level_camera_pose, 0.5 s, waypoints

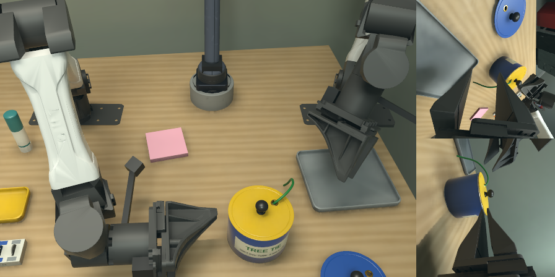R 2 511 339, 99 7 10, 7 -100 1, 7. L 229 499 411, -38 83 -41, -56 -56 -61, 45. Camera 1442, 0 71 70, 100 0 0
R500628335599507510507400501007 L557625353462583459444444439045

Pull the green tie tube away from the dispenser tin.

R485617333595528489528404497045 L561612354
